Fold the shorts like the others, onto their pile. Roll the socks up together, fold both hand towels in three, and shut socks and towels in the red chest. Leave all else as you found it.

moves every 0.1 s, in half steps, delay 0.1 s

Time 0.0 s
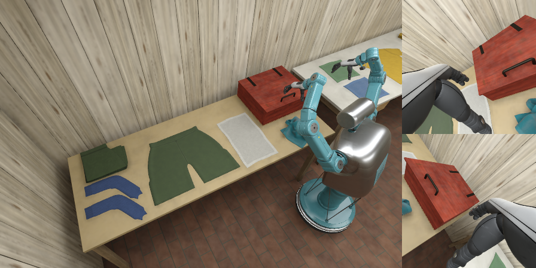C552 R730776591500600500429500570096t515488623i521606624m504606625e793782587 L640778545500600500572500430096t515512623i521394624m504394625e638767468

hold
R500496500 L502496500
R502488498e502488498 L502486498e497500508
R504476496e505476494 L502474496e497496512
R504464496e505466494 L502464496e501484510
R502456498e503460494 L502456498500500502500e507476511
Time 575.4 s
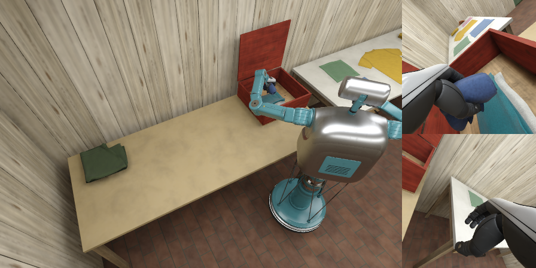C552 R758816555501599517510483598044t515517624i521576625m504577625e815800490 L622830619505600503415506447022t515473625i521436625m504435625e582796539

L493546507500502504500
L497548506
L502554504498500502500
L502556502498500502500
L504552504498500504500
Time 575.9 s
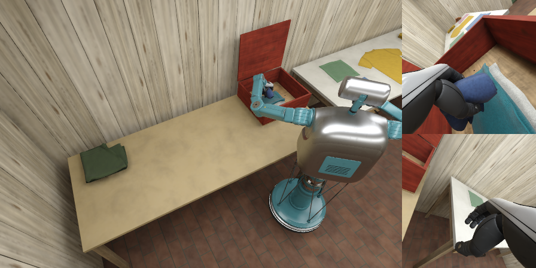C552 R758816555501599517510483598044t515517624i521576625m504577625e815800490 L621843620504600502415504448022t515473625i521436625m504435625e586800540

L505548507
L513542509500500502500
L519536512500500502500
L523528512
L523520512500500502500
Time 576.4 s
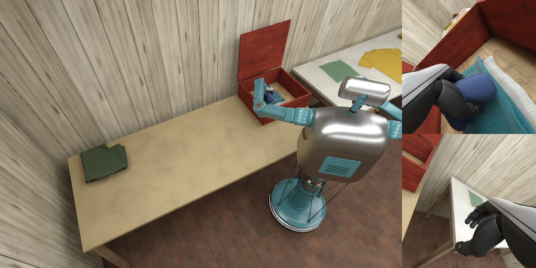C552 R758816555501599517510483598044t515517624i521576625m504577625e815800490 L624855622502600501415502448022t515473625i521436625m504435625e591804542

L519514512
L515510507
hold
L502502502
hold
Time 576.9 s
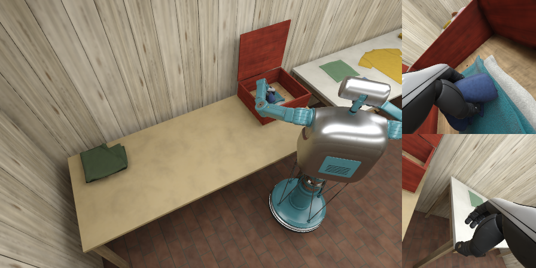C552 R758816555501599517510483598044t515517624i521576625m504577625e815800490 L628858624501600501415501448022t515473625i521436625m504435625e595806544

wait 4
L498498500
hold
hold
hold
L498500498t500499500i500499500m500500501
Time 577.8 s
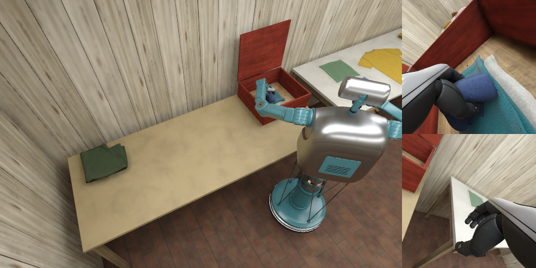C552 R758816555501599517510483598044t515517624i521576625m504577625e815800490 L627858624501600501415501448022t515473625i521436625m504435625e595806544

L496500496t500510501i500489502m500489502
L494500495t500527501i500472502m500473502
L494500497t500533499i500467499m500468500
L494500497t500528497i500472496m500471498
L494498497
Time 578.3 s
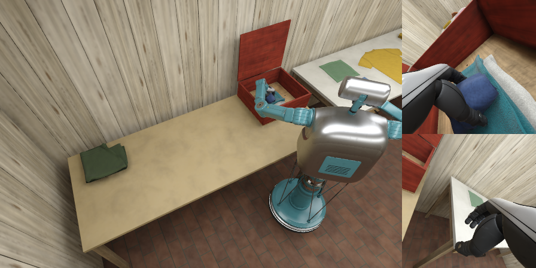C552 R758816555501599517510483598044t515517624i521576625m504577625e815800490 L626858624501600501415501448082t515502625i521404627m504406627e594806543

L494498495
hold
L496500498
L494498497
hold
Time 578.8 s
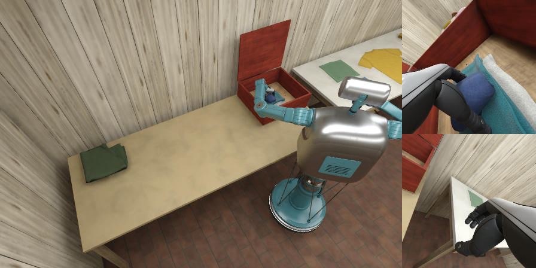C552 R758816555501599517510483598044t515517624i521576625m504577625e815800490 L625857623501600501415501448096t515512623i521394624m504394625e593805543

L496498498
hold
L498500500
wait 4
L502500500
hold
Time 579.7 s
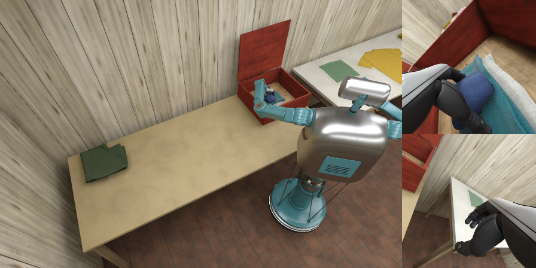C552 R758816555501599517510483598044t515517624i521576625m504577625e815800490 L624857622501600501415501448096t515512623i521394624m504394625e592805542

L502500500
L502500502
L502500502
L502500502
L502500500
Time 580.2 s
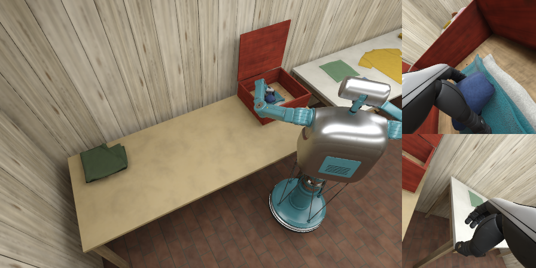C552 R758816555501599517510483598044t515517624i521576625m504577625e815800490 L625857623501600501415501448096t515512623i521394624m504394625e593805542

L502500500
L502500500
hold
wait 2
L508496505
L511490507
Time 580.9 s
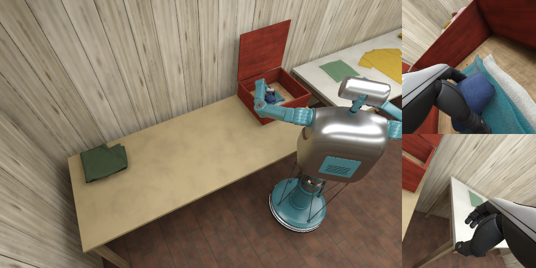C552 R758816555501599517510483598044t515517624i521576625m504577625e815800490 L625857623501600501415501448096t515512623i521394624m504394625e593805543

L509480507
L504470502
L500460500
L500456500
L502454500
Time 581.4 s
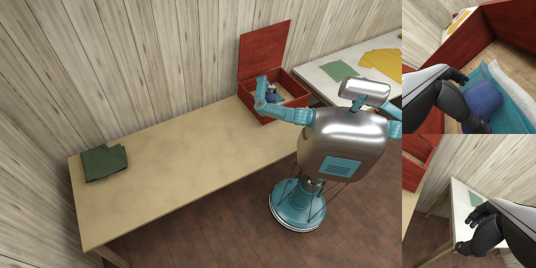C552 R758816555501599517510483598044t515517624i521576625m504577625e815800490 L627849624501600501415501448096t515512623i521394624m504394625e593803544

L500452500e488476505
L500452502500496498500
L498458500500492498500
L498460500500488498500
L496462500502484496500
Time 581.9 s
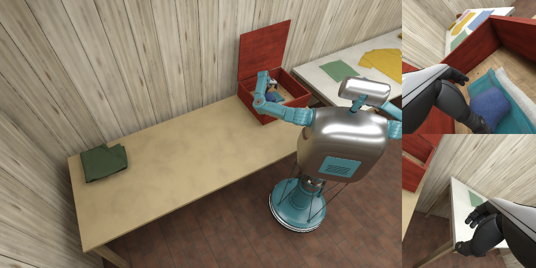C552 R758816555501599517510483598044t515517624i521576625m504577625e815800490 L627837624501600501417502445096t515512623i521394624m504394625e590799544

L492462499502482496500
L490464497502482496500
L490464499504482496500
L490466499504482496500
L486466497502482496500
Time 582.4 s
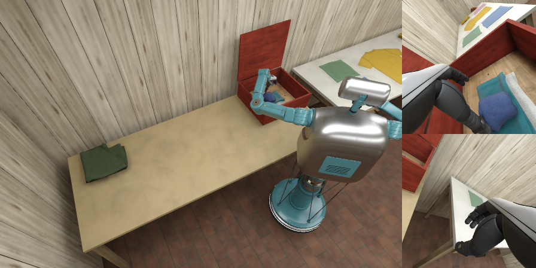C552 R758816555501599517510483598044t515517624i521576625m504577625e815800490 L625827624504600505427506432096t515512623i521394624m504394625e585796541

L484468497502482496500
L486470497502482496500
L486474497502484498500
L488480499502488498500
L492486499500492498500
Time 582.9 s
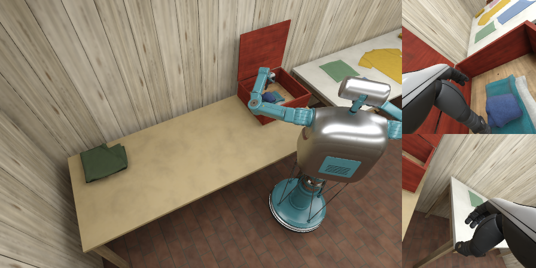C552 R758816555501599517510483598044t515517624i521576625m504577625e815800490 L621819623506600508439510421096t515512623i521394624m504394625e580793537

L496494500500494498500
hold
L500500500500500500500
L500500500
L500500500
R500490500e494500499 L500490500e502494500
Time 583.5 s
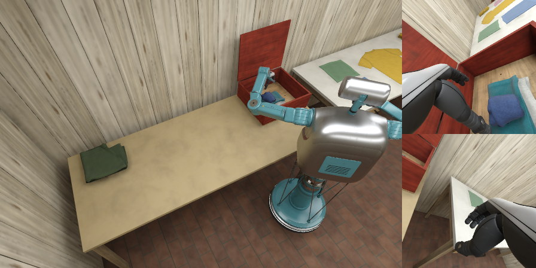C552 R758816555501599517510483598044t515517624i521576625m504577625e815800490 L621818623507599508442510419096t515512623i521394624m504394625e579792537

R500474498e488496497 L500474498e506484499
R500460498e484484495 L500458498e508472499
R500450498e484476497 L498450498e510466501
R500448500e484472499 L500448500e510462501
R500456500e486470495 L502456502e510464501
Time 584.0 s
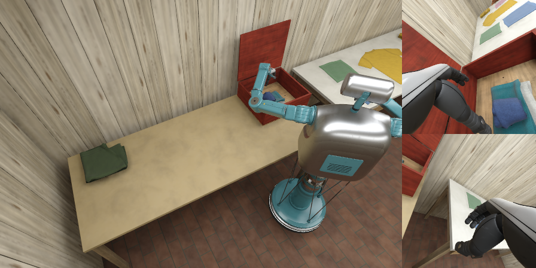C552 R758806555501599517510483598044t515517624i521576625m504577625e812797489 L620808623507599508442511419096t515512623i521394624m504394625e581787537

R500458502e489470493 L500458502e508464499
R500458500e488468495 L500458500e508464499
R500458500e490470495 L500460500e508464499
R500462500e488472495 L500462500e508466499
R500468502e487476491 L500468500e508468499
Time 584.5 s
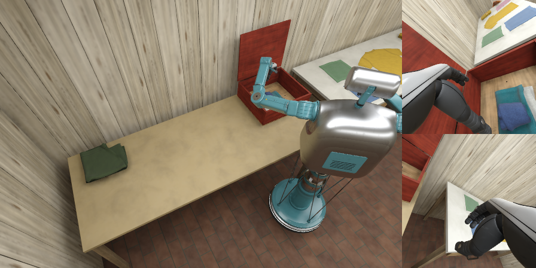C552 R758795555501599517510483598044t515517624i521576625m504577625e809789488 L620797623507599508442511419096t515512623i521394624m504394625e583777537

R500478502e487482487 L500478500e508474497
Re489496491 L500492502e506488499
Le504500500
hold
L500498500
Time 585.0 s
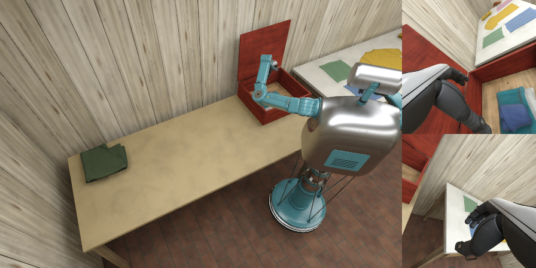C552 R758791555501599517510483598044t515517624i521576625m504577625e806786486 L620793623507599508442510419096t515512623i521394624m504394625e585772537

hold
L500496498t500496501i500508501m500504500
L498490500502496500500t500491501i500514501m500509500
L496480500504492498500t500487501i500515501m500512500
L494470497506488499500t500487500i500511500m500512500
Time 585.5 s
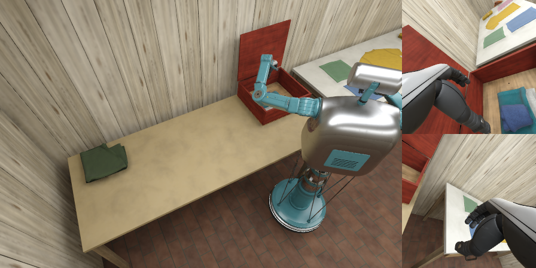C552 R758791555501599517510483598044t515517624i521576625m504577625e806786486 L620792623506599509443511418087t515505624i521406625m504401625e585772536

L492460497508484499500t500490500i500505500m500511500
L488452497508480497500i500502500m500505500
L486446499510476497500t500497500i500502500m500500499
L484444501512474497500t500499500i500501500m500501500
L484442505512474497500
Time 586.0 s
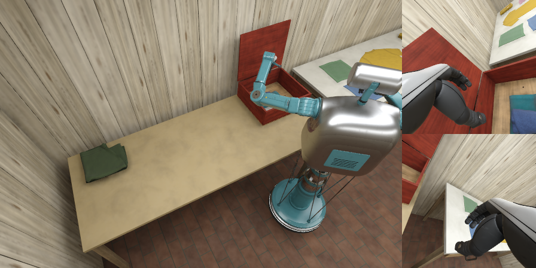C552 R758791555501599517510483598044t515517624i521576625m504577625e806786486 L617780623506598518459519411066t515493624i521414625m504411625e581769534

L483444507510474497500
L481444508512474497500m500501500
L481446508512474497500
L481446510512474497500
L481446512512474497500
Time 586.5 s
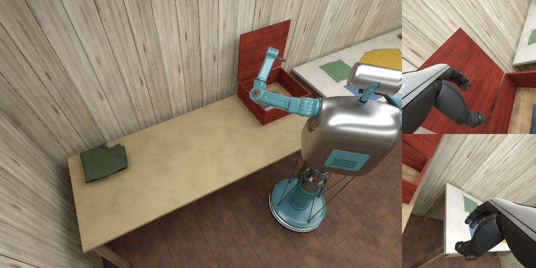C552 R758791555501599517510483598044t515517624i521576625m504577625e806786486 L612765626503595530483530406064t515493624i521414625m504413625e580766534

L479448512510474497500
L479450512510474497500
L479452514512476499500
L478450518512478501500
L476448522510480501500
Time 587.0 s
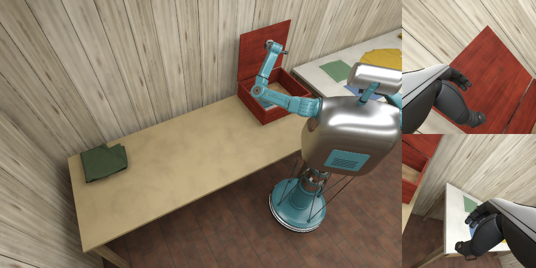C552 R758791555501599517510483598044t515517624i521576625m504577625e806786486 L606751630497591540505540409064t515493624i521414625m504413625e582762538

L472444526510480501500
L469444531510480503500
L467444537512482503500
L468450541510482503500
L466458543510482503500
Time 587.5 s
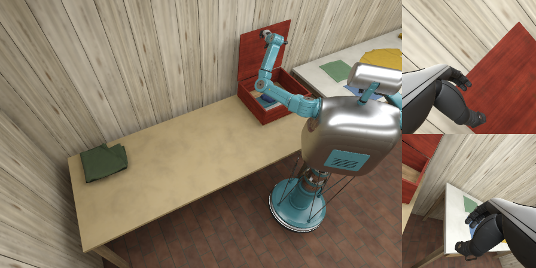C552 R758791555501599517510483598044t515517624i521576625m504577625e806786486 L599737637489588547519548414064t515493624i521414625m504413625e588756545

L468470545510482503500
L469482549510484503500
L471490552508488503500
L471496554506492503500
L473498554504494500500
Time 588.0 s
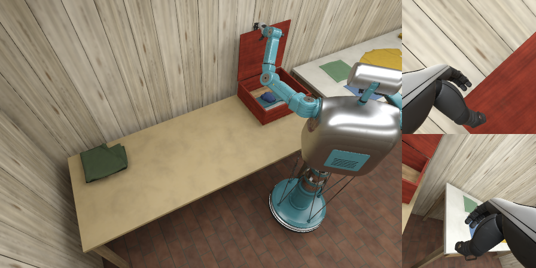C552 R758791555501599517510483598044t515517624i521576625m504577625e806786486 L589729652480584551531555422064t515493624i521414625m504413625e596748551

L475498550502494500500
L480500542
L485500531502498502500
L490500521
L495500512502498500500
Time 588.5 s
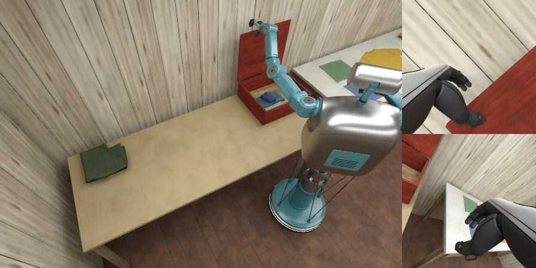C552 R758791555501599517510483598044t515517624i521576625m504577625e806786486 L584729663477583551534556424064t515493624i521414625m504413625e606738556

hold
hold
L500510500
L500520502
L498526504
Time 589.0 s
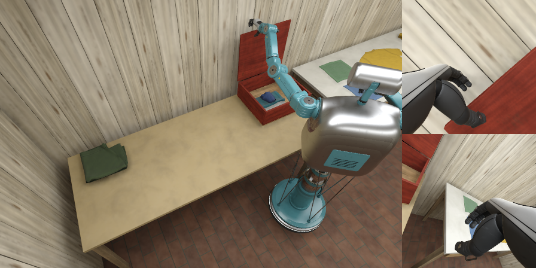C552 R758791555501599517510483598044t515517624i521576625m504577625e806786486 L584731664477583551534556425064t515493624i521414625m504413625e607737556

L498526504
L498528504
L498528504
L499528506
L499528506
